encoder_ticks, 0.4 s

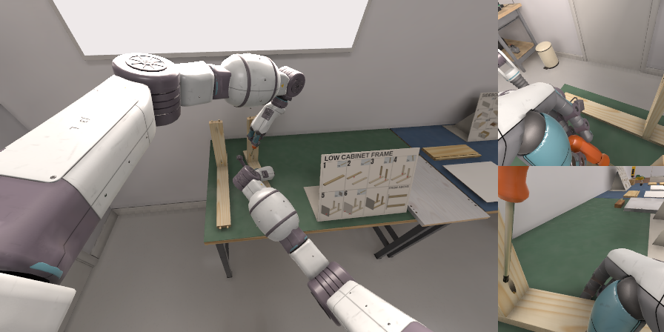R joints 33 5 -38 87 -27 -86 118, 748 -32 820, 52 18 -84, 33 -95 -1, 34, tips 21 20 153, 22 94 155, 9 55 79. L joints 102 6 -104 62 -82 106 28, 752 -13 1067, 30 9 -95, 82 -53 21, 8, tips 14 -46 151, 37 -75 154, 8 -75 155. Torso joints 556. Base. Head 2 46. Camera 124 3 1538, 70 3 -72, 4 -100 0
2421,2108,1614,3033,1742,1073,3389,34,21,20,153,22,94,155,9,55,79,3207,2111,862,2752,1112,3259,2369,8,14,-46,151,37,-75,154,8,-75,155,556,0,0,2048,2072,2570

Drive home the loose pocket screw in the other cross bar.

2410,2123,1628,3047,1733,1036,3413,19,22,49,148,26,64,148,9,55,80,3174,2200,956,2792,1208,3134,2693,0,18,-67,144,31,-59,148,9,-62,150,557,0,0,2048,2072,2571
